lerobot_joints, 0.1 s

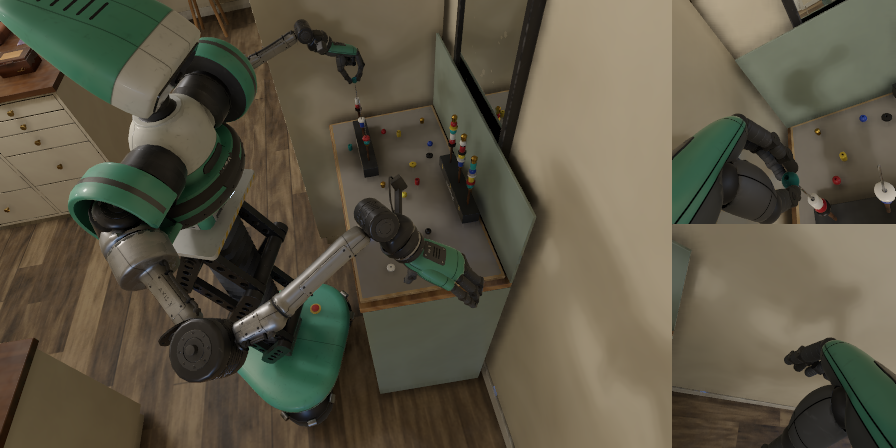R joints 70 41 -57 95 -131 83 -136, 578 -173 1158, 0 0 -100, 100 0 0, 96, tips 15 -12 123, 21 106 124, 4 106 125, -13 107 122, -28 104 102. L joints -49 32 68 117 64 -62 8, 238 607 1055, 18 -8 -98, -82 -57 -10, 10, tips 15 -32 124, 23 -57 125, 7 -57 125, -10 -43 56, -22 -42 51. Torso joints 394. Base. Camera 580 -575 1865, -25 57 -78, 96 23 -14
{"right_j1.pos": 70.0, "right_j2.pos": 41.4, "right_j3.pos": -57.1, "right_j4.pos": 95.3, "right_j5.pos": -130.7, "right_j6.pos": 83.1, "right_j7.pos": -136.2, "right_grip.pos": 100, "right_thumb_x.pos": 14.9, "right_thumb_y.pos": -12.0, "right_thumb_z.pos": 123.1, "right_index_x.pos": 21.1, "right_index_y.pos": 105.6, "right_index_z.pos": 124.2, "right_middle_x.pos": 3.9, "right_middle_y.pos": 106.3, "right_middle_z.pos": 125.3, "right_ring_x.pos": -12.5, "right_ring_y.pos": 106.7, "right_ring_z.pos": 121.6, "right_little_x.pos": -28.2, "right_little_y.pos": 104.3, "right_little_z.pos": 102.2, "left_j1.pos": -48.6, "left_j2.pos": 31.5, "left_j3.pos": 67.6, "left_j4.pos": 116.8, "left_j5.pos": 63.8, "left_j6.pos": -62.2, "left_j7.pos": 8.1, "left_grip.pos": 11, "left_thumb_x.pos": 14.6, "left_thumb_y.pos": -31.9, "left_thumb_z.pos": 124.5, "left_index_x.pos": 23.3, "left_index_y.pos": -57.0, "left_index_z.pos": 124.9, "left_middle_x.pos": 6.6, "left_middle_y.pos": -57.5, "left_middle_z.pos": 125.0, "left_ring_x.pos": -10.5, "left_ring_y.pos": -43.2, "left_ring_z.pos": 55.7, "left_little_x.pos": -21.9, "left_little_y.pos": -42.0, "left_little_z.pos": 50.6, "t1.pos": 394.0, "forward.pos": 0.0, "left.pos": 0.0, "turn_left.pos": 0.0}

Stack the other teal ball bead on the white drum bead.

{"right_j1.pos": 70.0, "right_j2.pos": 41.5, "right_j3.pos": -57.1, "right_j4.pos": 95.3, "right_j5.pos": -130.7, "right_j6.pos": 83.1, "right_j7.pos": -136.2, "right_grip.pos": 100, "right_thumb_x.pos": 14.9, "right_thumb_y.pos": -12.0, "right_thumb_z.pos": 123.1, "right_index_x.pos": 21.1, "right_index_y.pos": 105.6, "right_index_z.pos": 124.3, "right_middle_x.pos": 3.9, "right_middle_y.pos": 106.3, "right_middle_z.pos": 125.3, "right_ring_x.pos": -12.6, "right_ring_y.pos": 106.7, "right_ring_z.pos": 121.6, "right_little_x.pos": -28.2, "right_little_y.pos": 104.3, "right_little_z.pos": 102.2, "left_j1.pos": -48.7, "left_j2.pos": 31.3, "left_j3.pos": 66.8, "left_j4.pos": 117.2, "left_j5.pos": 62.3, "left_j6.pos": -61.6, "left_j7.pos": 8.3, "left_grip.pos": 0, "left_thumb_x.pos": 15.2, "left_thumb_y.pos": -46.1, "left_thumb_z.pos": 120.4, "left_index_x.pos": 22.5, "left_index_y.pos": -50.2, "left_index_z.pos": 122.2, "left_middle_x.pos": 5.8, "left_middle_y.pos": -51.2, "left_middle_z.pos": 121.7, "left_ring_x.pos": -10.7, "left_ring_y.pos": -43.6, "left_ring_z.pos": 55.5, "left_little_x.pos": -21.5, "left_little_y.pos": -41.9, "left_little_z.pos": 50.6, "t1.pos": 394.0, "forward.pos": 0.1, "left.pos": 0.0, "turn_left.pos": 0.0}
